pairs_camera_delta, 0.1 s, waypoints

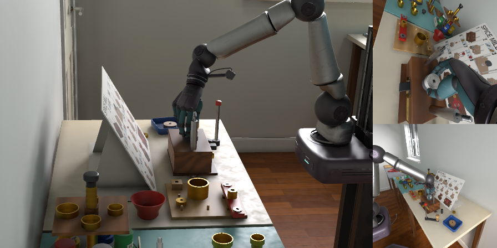R 13 19 1903, -4 93 36, -42 31 -85, 42, tips 16 18 125, 24 74 126, 6 75 126, -10 43 56, -22 41 51. Base. Camera 801, 4 -93 -35

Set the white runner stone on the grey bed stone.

position x=+0 y=+1 z=+1 grip=-15 thumb thumb_x=+0 thumb_y=+8 thumb_z=-1 index index_x=-1 index_y=-4 index_z=-1 middle middle_x=+0 middle_y=-5 middle_z=-1 ring ring_x=+1 ring_y=+0 ring_z=+1 little little_x=+1 little_y=-1 little_z=+1 | base forward=+0 left=+0 turn_left=+0.0
